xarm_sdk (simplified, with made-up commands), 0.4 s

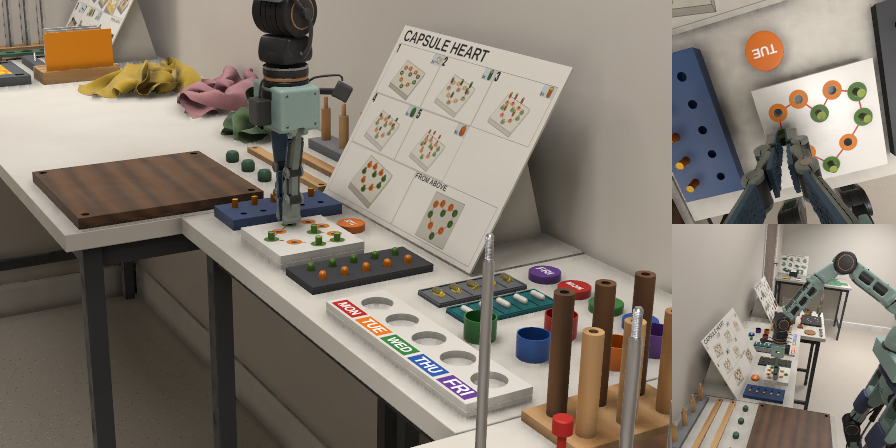R 565 -11 47, 0 0 -100, -8 -100 0, 7. Base. Camera -197 -1340 535, 51 80 -32, 84 -54 0
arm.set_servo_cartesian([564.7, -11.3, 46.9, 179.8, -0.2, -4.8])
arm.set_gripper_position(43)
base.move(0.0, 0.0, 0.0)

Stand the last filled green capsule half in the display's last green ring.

arm.set_servo_cartesian([564.7, -11.3, 43.9, 179.7, -0.3, -4.8])
arm.set_gripper_position(2)
base.move(-0.1, 0.0, 0.0)
